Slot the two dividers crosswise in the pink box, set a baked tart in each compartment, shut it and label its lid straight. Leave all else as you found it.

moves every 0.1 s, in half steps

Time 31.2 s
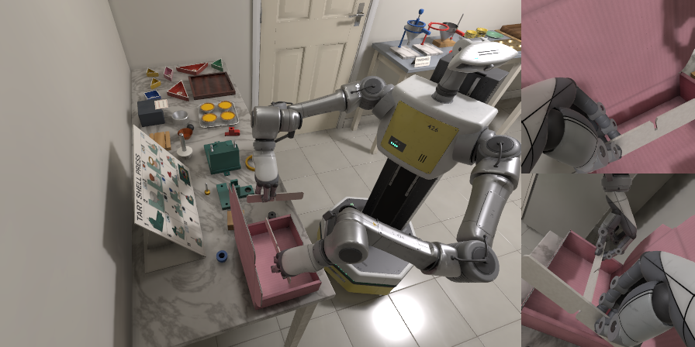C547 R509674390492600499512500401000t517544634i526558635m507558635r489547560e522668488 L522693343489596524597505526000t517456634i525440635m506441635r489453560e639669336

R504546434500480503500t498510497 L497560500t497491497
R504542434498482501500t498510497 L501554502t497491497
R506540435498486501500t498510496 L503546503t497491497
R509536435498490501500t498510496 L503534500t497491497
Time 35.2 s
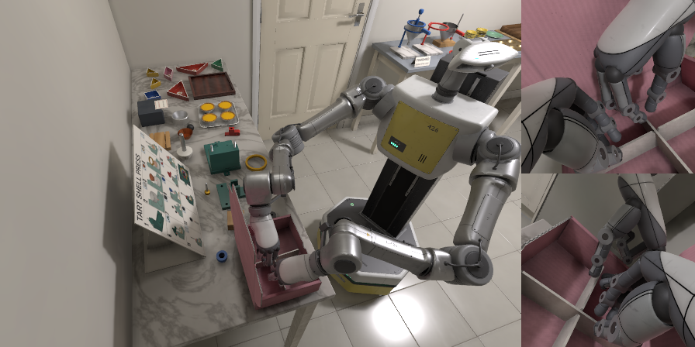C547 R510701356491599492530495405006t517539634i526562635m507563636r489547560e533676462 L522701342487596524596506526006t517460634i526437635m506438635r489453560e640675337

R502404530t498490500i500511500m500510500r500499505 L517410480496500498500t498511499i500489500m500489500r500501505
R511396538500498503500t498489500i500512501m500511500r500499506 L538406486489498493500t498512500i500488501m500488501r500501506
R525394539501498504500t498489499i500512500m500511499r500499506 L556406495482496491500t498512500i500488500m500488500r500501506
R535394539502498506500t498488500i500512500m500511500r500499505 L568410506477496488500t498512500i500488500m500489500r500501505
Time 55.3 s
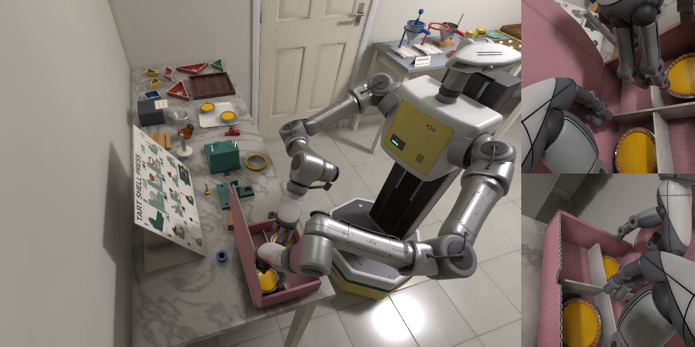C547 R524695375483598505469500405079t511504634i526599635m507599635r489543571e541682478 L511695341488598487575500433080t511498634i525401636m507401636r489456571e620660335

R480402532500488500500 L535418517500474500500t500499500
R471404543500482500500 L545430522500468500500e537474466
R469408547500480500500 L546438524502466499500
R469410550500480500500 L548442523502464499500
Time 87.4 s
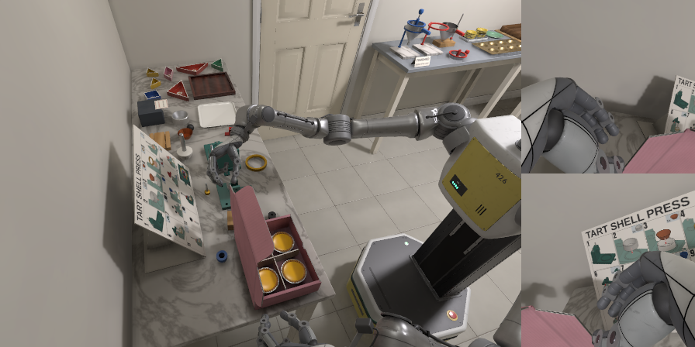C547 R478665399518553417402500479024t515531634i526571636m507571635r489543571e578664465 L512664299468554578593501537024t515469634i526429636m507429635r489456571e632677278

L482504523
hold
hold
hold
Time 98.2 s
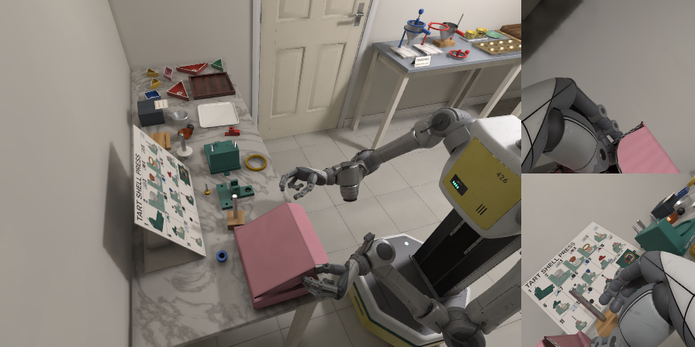C547 R531687409438517424422491562042t514521634i526579635m507579635r489544570e628726491 L538692334402509515515501599002t517458634i528440637m508440637r488453560e655729311

R514452507537454503500t500499500i500502500r500500501e445388627 Lt500486495
R514452498537454503500r500500501e443370616 Lt500486495
R516454494537456503500e447356602 Lt500486495
R516454492537456503500 Lt500486495i497507498
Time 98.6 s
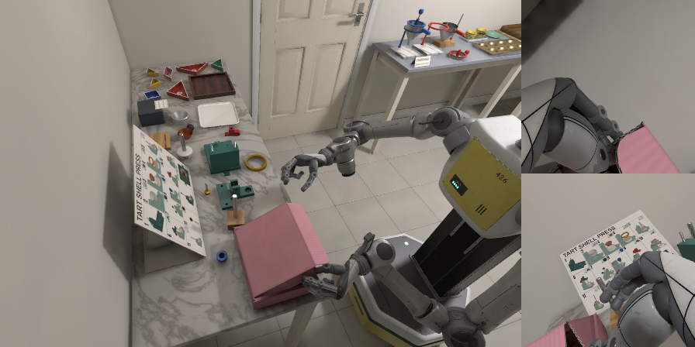C547 R535678409464537414407477529045t514520634i526582635m507582635r489544571e617701515 L538692334402509515515501599001t517458634i528440637m508440637r488453560e655729311

R514456488537456503500 Lt500486495
R514456483536456506500 Lt500486495
R515458474538456508500 Lt500485495
R515460462539458509500 Lt500485495
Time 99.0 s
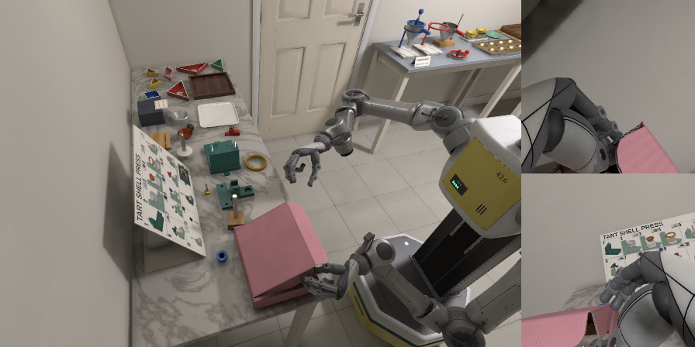C547 R539671406489559420405470492045t514520634i526581635m507582635r489543571e608669525 L538692334401509515515501599002t517457634i527440637m508440637r488453560e655729311

R514466449540462513500 Lt499486495
R514476423539468522500 Lt499486495i498508497
R513486398540474529500e424448415 Lt499486495
R512498378538478533500e419470391 Lt499486495e498498494
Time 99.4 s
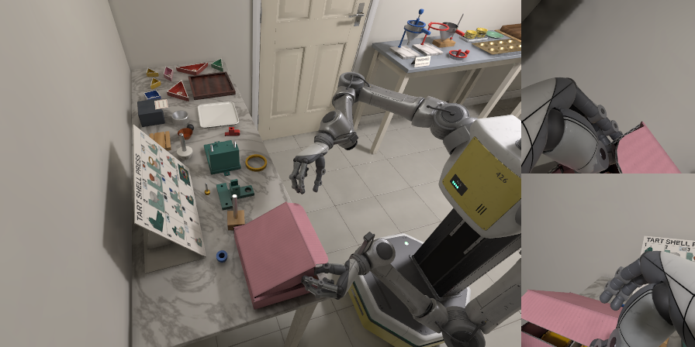C547 R542667391496578438415464461045t514520634i526581635m507582635r489543571e596649516 L538692335401509515515501599002t517457634i527439637m508439637r488453560e655729311

R513502369536480537500e421480378 Lt499486495
R514502368535482539500e429486369 Lt499486495
R516506369534484537500e438486367 Lt499486495
R511510386527486532500e455488381 Lt499486495
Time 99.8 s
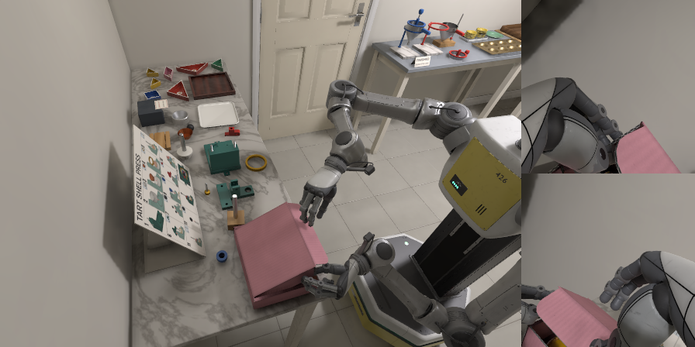C547 R544669365481589459433457440045t514520634i526581635m507582635r489543571e581645489 L538693334402509515515501599001t517457634i528440637m508439637r488453560e655729311

R508514410520488527500e472498404 Lt499486495
R502524449508492519500e485520445 Lt499485495
R493534480499498511500 Lt499485495
R490534498491500508500 Lt499485494
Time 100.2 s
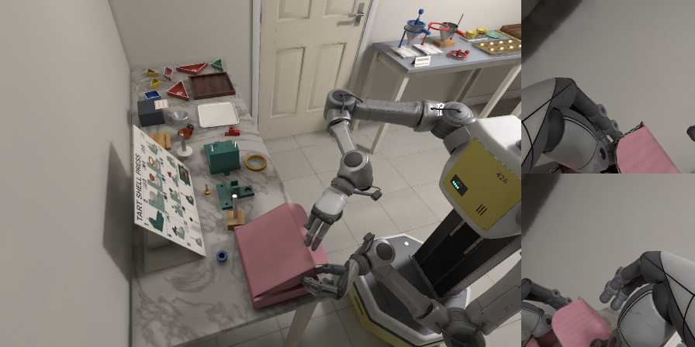C547 R543674352470589465443454432045t514520634i526581635m507582635r489543571e577647476 L538693334402509515515500599001t517457634i527440637m508440637r488453560e655728311

R494528500488500507500 Lt498485494
R497516500 Lt498485494
R500506500 Lt498485495
Rt500499501 Lt498485495
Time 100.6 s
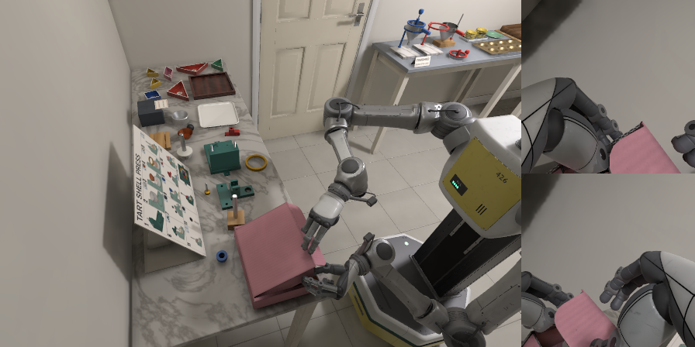C547 R542678352467586461444449434045t514520634i526581635m507582635r489543571e578655477 L538693334402509515515500599001t517457634i528440637m508440637r488453560e655728311

Lt498485495
Lt499489496i499506498m499507497
L503498500t499496499i500502500m499502499
Lt500501500i500499500m500499500
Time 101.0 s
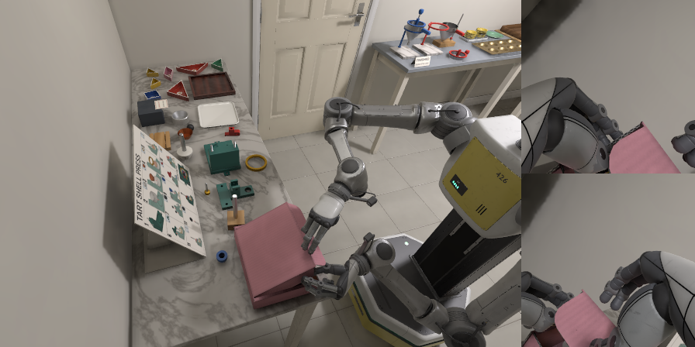C547 R542678352467586461444449434045t514521634i526581635m507582635r489543571e578655477 L538693334402509515515500599002t517458634i528439637m508439637r488453560e655728311

L506498500
Rt500498500 L508500501t500501500i500496501m500499500
L521500503i500498500m500499500
L539502506t500502499i500493500m500497499
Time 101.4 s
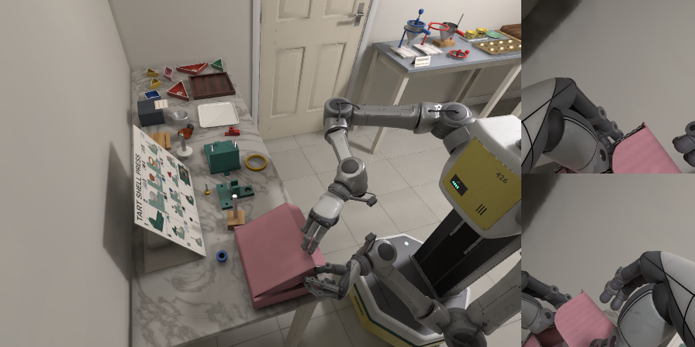C547 R542678352467586461444449434045t514520634i526581635m507582635r489543571e578655477 L540693335402509516516500599006t517460634i528438638m508438637r488453560e656729310

L554500502t499507499i499493498m500493499r500501503e533516493
L558498491t498512499i498494498m500491499r501503507e539512481
L552492456t498513500i499491498m499490499r501503507e545502457
L539484423497504497500t498512501i500488499m499491500r500502507e547488432
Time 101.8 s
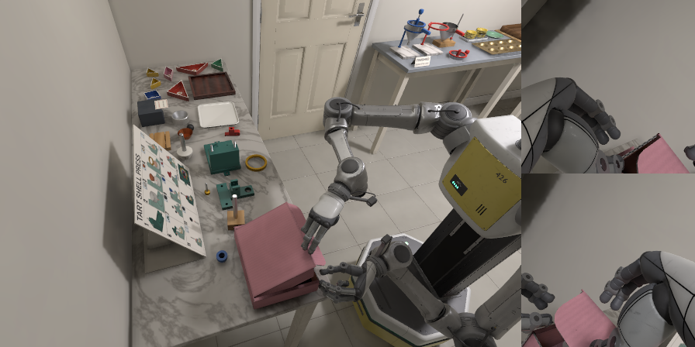C547 R542678352467586461444449435046t513520634i526581635m507582635r489543571e578655477 L551693331402509516516500599024t515471633i525433636m507429635r489456566e665732306

L509476414493518485500t498510501i500487500m499490500e528462403
Rt500499499 L477472423488532473500t498510500i500488499m500490500r500500503e505430381
L454470442484540469500t498511500i500489500m500489500e481404378
L443472459483542467500t498511500i500489500m500489500e467390389
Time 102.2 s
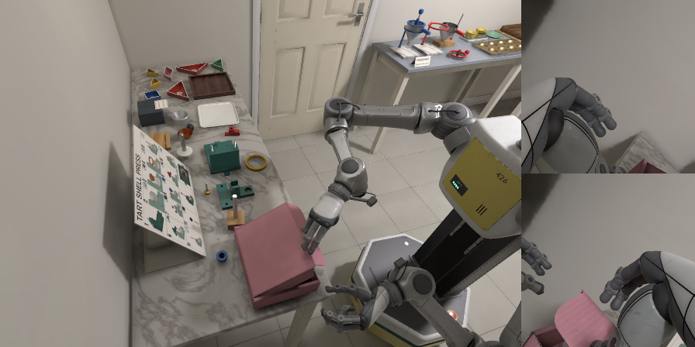C547 R542678352467586461444449434047t513519634i526581635m507582635r489543571e578655477 L548689316409526533536504593050t513483634i526417635m507417635r489456570e667719283

L437476469480542467500t498512500i500489500m500489500r500500501e463380403
L437478472480544470500t498511500i500489500m500489500e462372417
Rt500501501 L440486478480544473500t498511500i500489500m500489500e460374434
L439494483476546478500t498511500i500489500m500489500
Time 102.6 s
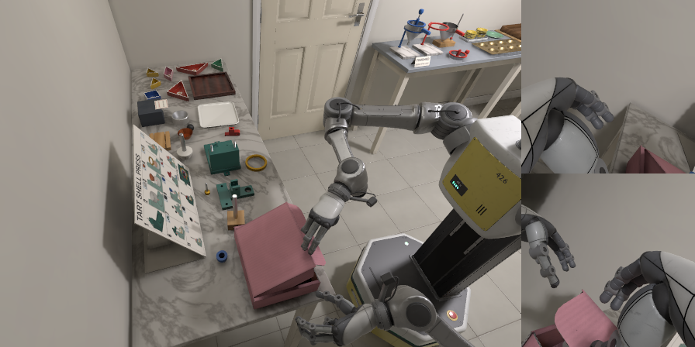C547 R542678352467586461444449434047t513519633i526581635m507582635r489543571e578655477 L535686311432550554564505577078t511497634i526403636m507403636r489456571e660694266

Rt500501501 L441500489476548484500t498511499i500490500m500489500
L444506495475550489500t499509499i500489500m500489500
Rt500501500 L444514502475550495500m500491500
L447518508475550498500i500495499
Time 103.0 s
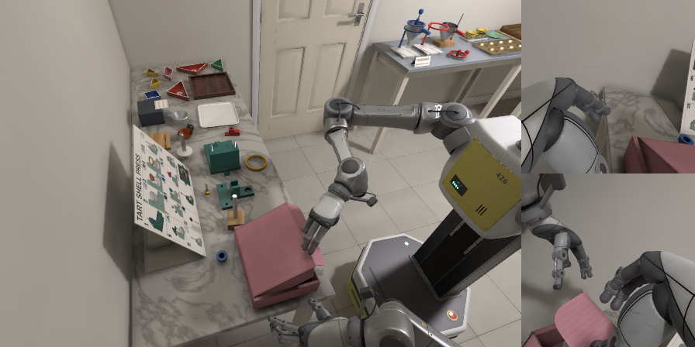C547 R542678352467586461444449434046t513519634i526581635m507582635r489543571e578655477 L524689311458565564588510547104t509510633i526389635m507389636r489456571e651672261

L449520511474548501500
Rt500502500 L449522511473548502500
L447528518474548503500
L449532532476546502500
